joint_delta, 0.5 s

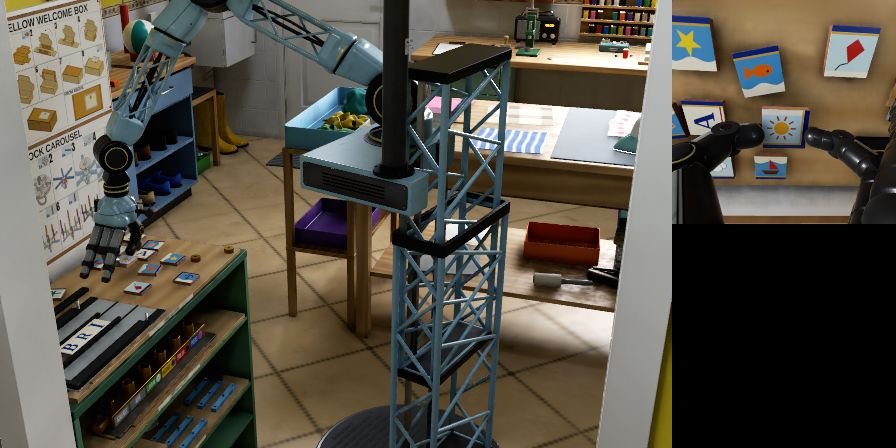R joints -22 57 20 98 -33 30 -44, 608 412 52, 0 3 -100, -28 96 2, 41, tips 0 -33 158, 30 117 163, 0 32 160, -30 118 163. Torso joints 687. Base. Camera -978 1643 978, 55 -74 -40, -80 -59 -1

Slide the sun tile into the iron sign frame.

R391505499465520525581485t500502500i500499501m500497499r500503498 B500500500
